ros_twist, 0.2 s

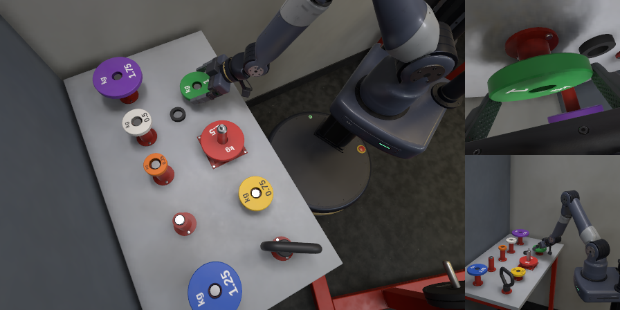R 345 -482 858, 40 -66 -64, 86 51 0, 107. Base. Camera 693 -107 1558, -30 -19 -93, -60 80 3

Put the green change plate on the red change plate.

twist: {linear: {x: 0.003, y: 0.000, z: 0.073}, angular: {x: 0.00, y: 0.00, z: 0.00}}
gripper: {position: 0.098}
cmd_vel: {linear: {x: 0.000, y: 0.000}, angular: {z: 0.00}}
